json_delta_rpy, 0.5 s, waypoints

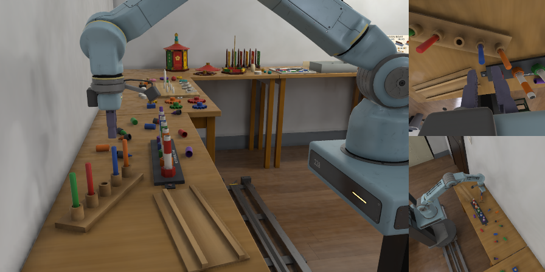R 668 -39 141, 1 0 -100, 1 -100 0, 21. Base. Camera 589 703 361, -15 -94 -30, -99 16 0

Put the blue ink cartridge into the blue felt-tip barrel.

{"arm": {"position": {"x": -0.3, "y": -2.6, "z": -33.8}, "rotation": {"roll": 0.1, "pitch": 0.3, "yaw": 0.0}}}
